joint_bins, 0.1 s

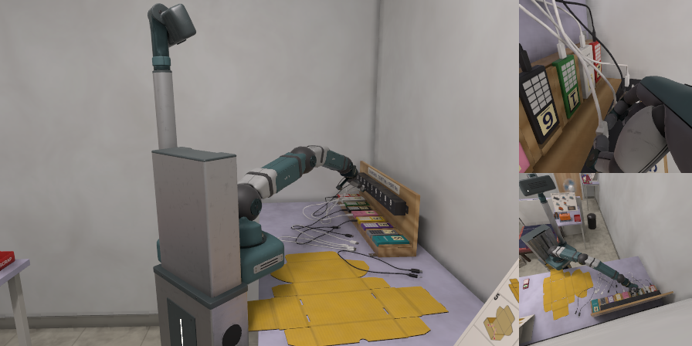R joints -9 71 37 14 -58, 918 108 146, 58 -43 -69, 63 78 4, 5, tips 18 33 106, 18 60 109, 6 46 62. Torso joints 590. Base. Camera -574 -739 580, 68 71 -20, 72 -70 -3

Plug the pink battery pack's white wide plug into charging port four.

128 128 127 129 128 0 128 128 128 128 128 128 128 128 128 128 128 128 128
